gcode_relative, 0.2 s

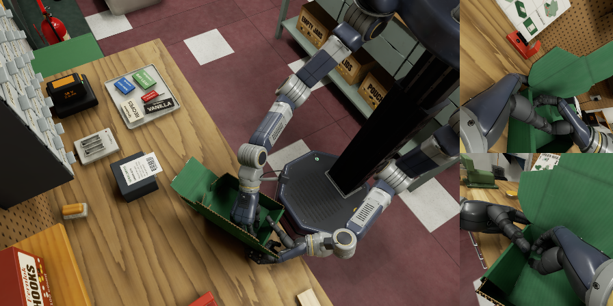R 621 100 912, -8 40 -91, 83 54 16, 16, tips 15 31 124, 21 63 126, 4 62 125, -12 62 122, -28 65 109. L 627 130 954, 40 -91 -9, -86 -41 30, 95, tips 15 8 124, 24 -102 125, 6 -103 125, -10 -41 67, -22 -39 59. Base. Camera 859 267 1899, -27 -39 -88, -87 50 5

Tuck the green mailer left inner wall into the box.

T1 G91 G1 X2.7 Y-3.7 Z5.7 A-0.1 B-0.3 C-2.3 S24.4
T2 G91 G1 X-4.5 Y2.2 Z-0.7 A0.8 B0.0 C-3.0 S89.6
T2 M100 (thumb) 0.2 -6.0 1.2
T2 M100 (index) -0.5 1.9 0.3
T2 M100 (middle) 0.0 -1.3 0.0
T2 M100 (ring) 0.4 -0.9 -0.2
